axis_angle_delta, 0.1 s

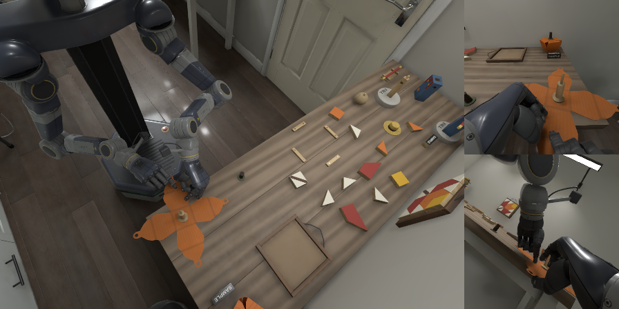R 518 -24 17, 75 28 -61, 57 21 80, 22, tips 15 21 124, 15 72 125, 6 44 74, -10 40 66, -21 39 60. L 586 -2 13, 16 -55 -82, -96 -28 0, 0, tips 21 -44 80, 17 -46 124, 6 -43 75, -10 -40 66, -22 -38 60. Base. Camera 839 -81 802, -33 34 -88, 59 80 8

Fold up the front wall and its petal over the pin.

right position: 0.5 0.8 2.0; rotation: -0.01 0.04 -1.00 1.5; gripper: 2.2; thumb: 0.0 0.0 0.0; index: 0.0 0.0 0.1; middle: 0.0 0.0 0.0; ring: 0.0 0.0 0.0; little: 0.0 -0.1 -0.1
left position: -0.1 0.0 -0.3; rotation: 0.41 0.91 0.05 0.4; thumb: 0.1 0.0 0.0; index: 0.0 -0.1 0.0; middle: 0.0 0.0 0.0; ring: 0.0 0.0 0.0; little: 0.0 0.0 0.0
base: 0.0 0.0 0.0
